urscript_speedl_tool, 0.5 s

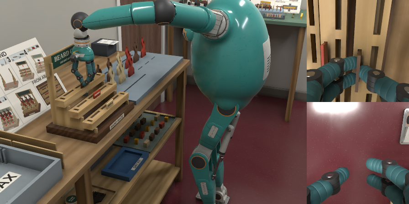R 470 1094 2164, -1 100 2, -38 2 -92, 21, tips 0 -20 146, 12 18 146, -12 18 146. L -274 560 1373, -3 100 1, -93 -4 37, 0, tips 0 8 145, 12 -7 147, -12 -7 146. Base. Camera 1586, 0 43 90, 100 1 0

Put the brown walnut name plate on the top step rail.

speedl(in_tool([0.000, 0.000, 0.000, 0.00, 0.00, 0.00]), a=5) # right
rq_move(212) # right
set_thumb([0.000, 0.000, 0.000]) # right
set_index([0.000, 0.000, 0.000]) # right
set_middle([0.000, 0.000, 0.000]) # right
speedl(in_tool([0.000, 0.002, 0.004, 0.04, 0.00, 0.00]), a=5) # left
rq_move(248) # left
set_thumb([0.000, 0.047, 0.023]) # left
set_index([0.000, -0.044, 0.019]) # left
set_middle([0.000, -0.038, 0.015]) # left
set_base([0.000, 0.000, 0.000])
